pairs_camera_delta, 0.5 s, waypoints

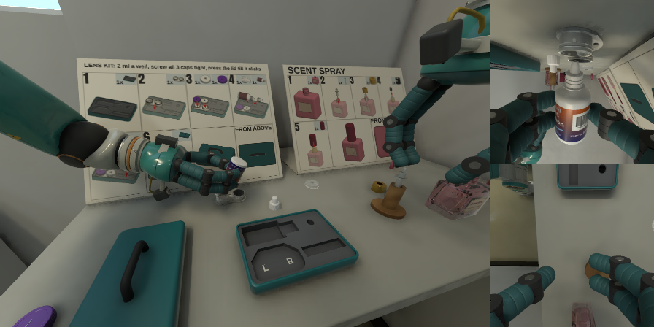R 228 -2 200, 0 90 43, -30 -41 86, 32, tips 0 -25 145, 12 24 147, -12 24 147. L -28 17 310, 96 20 22, -11 -43 89, 26, tips 0 22 145, 12 -21 146, -12 -21 146. Base. Head -14 26. Camera 216, 0 -90 -44

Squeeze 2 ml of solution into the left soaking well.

R: grip=+1 thumb thumb_x=+0 thumb_y=-1 thumb_z=+0 index index_x=+0 index_y=+0 index_z=+0 middle middle_x=+0 middle_y=+0 middle_z=+0 | L: position x=+0 y=+0 z=+0 grip=-15 thumb thumb_x=+0 thumb_y=-12 thumb_z=-5 index index_x=+0 index_y=+9 index_z=-2 middle middle_x=+0 middle_y=+9 middle_z=-3 | head pan=+0.0 tilt=-0.1
